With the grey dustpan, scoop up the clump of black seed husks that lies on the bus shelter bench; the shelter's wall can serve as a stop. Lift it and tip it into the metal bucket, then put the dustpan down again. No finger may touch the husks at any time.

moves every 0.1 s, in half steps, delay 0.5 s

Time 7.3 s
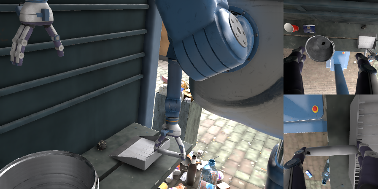C521 R545675509504598479417515554123t500430647i512569647m488569647e547536513 L430550437500600500555500583126t500575645i512426647m488426647e495458392

R449498534
R447498533
R448496531
R450496532
R459496527
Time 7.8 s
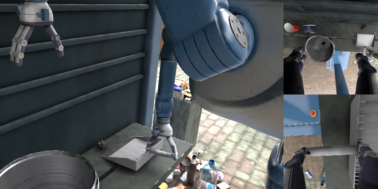C521 R533675512504598479417515554123t500430647i512569647m488570647e543537509 L430550437500600500555500583126t500575645i512426647m488426647e495458392

R469496521
R475496516
R479496511
R489496504
hold
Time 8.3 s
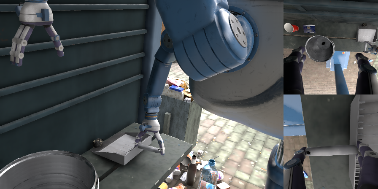C521 R521675520504598479417515554123t500430647i512569647m488570647e542542507 L430550437500600500555500583126t500575645i512426647m488426647e495458392

R506504495504500505500
R512516491507500510500
R516518489507500513500i500478505
R516512489507500513500
R513504490509500515500
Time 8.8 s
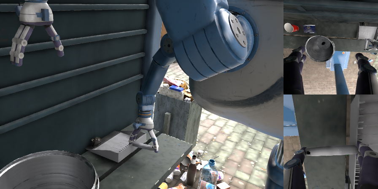C521 R516675523503598479417514554123t500430646i512569647m488569647e542545505 L430550437500600500555500583126t500575645i512426647m488426647e495458392

R513498490507500513500
R513492490507500513500
R516490489507500513500
R520488487507500510500
R521488486505500509500
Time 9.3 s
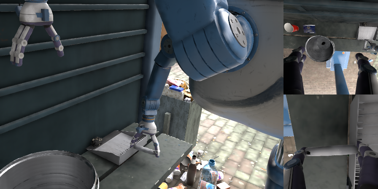C521 R518680521494599486416503555123t500430646i512569647m488569647e542545506 L430550438500600500555500583126t500575645i512426647m488426647e495458392

R519486485505500509500
R519486485505500509500
R517486485504500508500
R517488485504500508500
hold
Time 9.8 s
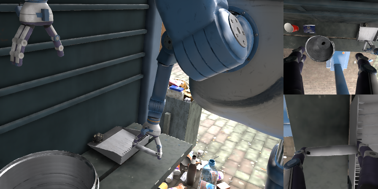C521 R521679520487599490417494555123t500430646i512569647m488569647e543542508 L430550437500600500555500583126t500575645i512426647m488426647e495458392

hold
hold
hold
hold
hold
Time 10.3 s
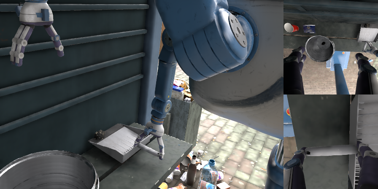C521 R522677519483598492417490555123t500430646i512569647m488569647e543539509 L430550437500600500555500583126t500575645i512426647m488426647e495458392

R507494490
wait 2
R509492492
hold
R513490490500496503500t500526505i500477505
R521488489498488503500
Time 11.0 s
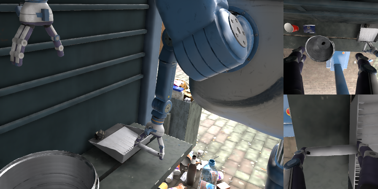C521 R522678519483598492417490555123t500430646i512569647m488569647e543540509 L430550437500600500555500583126t500575645i512426647m488426647e495458392

R529482489496480505500
R533476490495474506500
R531472489497468508500
R529470489500466507500
R520466487501464508500
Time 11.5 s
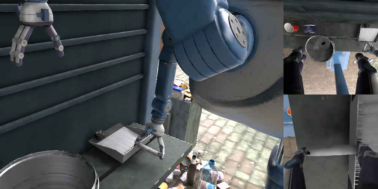C521 R524677519484598489414491550123t500430646i512569647m488569647e544539510 L430550437500600500555500583126t500575645i512426647m488426647e495458392

R509464489501464508500
R499460484501462508500
R489454481501462508500
R479446479503462510500
R468438473501464508500
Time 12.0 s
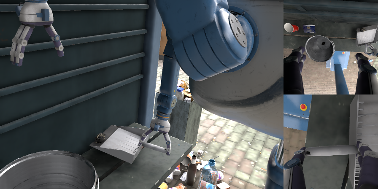C521 R529671518484597483404489527123t500430646i512569647m488569647e548533514 L430550438500600500555500583126t500575645i512426647m488426647e495458392

R460428467501464508500
R455418460501462508500
R453414459500464507500
R450412457501464506500
R449412455501464506500
